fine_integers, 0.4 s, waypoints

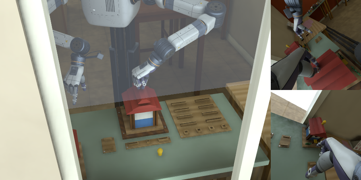R 558 25 200, 0 0 -100, 100 0 0, 66, tips 15 -9 124, 15 100 125, 6 43 74, -10 40 66, -21 39 59. L 436 279 210, 1 -1 -100, -39 92 -1, 0, tips 15 -37 125, 16 -55 126, 6 -45 63, -10 -43 56, -22 -42 51. Base. Camera 1617 663 1066, -77 -27 -57, -30 95 -4
55779,2516,19982,-22198,-22218,10,6565,1507,-877,12406,1533,10030,12548,636,4345,7378,-961,4014,6582,-2131,3942,5935,43571,27868,21023,-6264,30732,-208,0,1454,-3734,12472,1606,-5535,12599,626,-4527,6308,-990,-4269,5599,-2199,-4205,5126,0,0,0

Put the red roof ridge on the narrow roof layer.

55766,2519,19987,-22198,-22218,10,6532,1514,-890,12435,1520,10236,12523,634,4348,7343,-963,4014,6589,-2111,3952,5936,43568,27874,20369,-6277,30727,-219,0,1642,-4731,12173,1805,-4548,12267,623,-4504,6358,-1010,-4251,5613,-2142,-4138,5180,-3,4,-3
